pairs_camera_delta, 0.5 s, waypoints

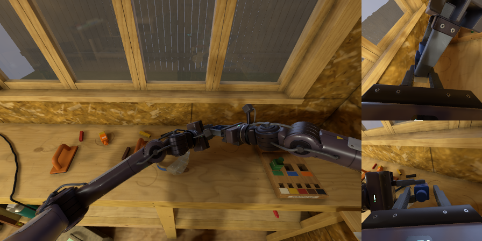R 152 37 594, -52 -6 85, 84 -22 50, 56. L 134 45 623, 70 -16 70, 29 95 -7, 32. Base. Head 0 43. Camera 1646, 0 -73 -69

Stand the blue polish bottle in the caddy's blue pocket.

R: position x=+0 y=+0 z=+0 grip=-8 | L: position x=+0 y=+0 z=+0 grip=-5 | base forward=+0 left=+0 turn_left=+0.0
